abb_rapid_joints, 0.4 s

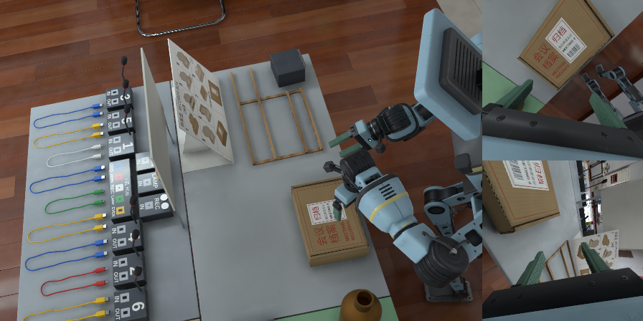R joints 62 0 -40 129 -8 -97 -64, 526 -21 933, 85 22 -48, 47 12 88, 70. L joints 150 45 -100 104 112 -95 12, 491 225 1007, -1 0 -100, -71 -70 1, 110. Torso joints 331. Base. Camera 609 991 2407, 13 -54 -83, -99 -9 -10
T_ROB_R: MoveAbsJ [62.3,-0.1,-39.8,128.9,-8.4,-97.2,-64.1], vmax, fine, tool0;
T_ROB_R: g_MoveTo 69.9;
T_ROB_L: MoveAbsJ [150.1,45.2,-100.5,103.6,111.6,-95.0,12.1], vmax, fine, tool0;
T_ROB_L: g_MoveTo 110.0;
Set_torso [331.1];
Set_base [0.0,0.0,0.0];

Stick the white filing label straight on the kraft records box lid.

Stop;
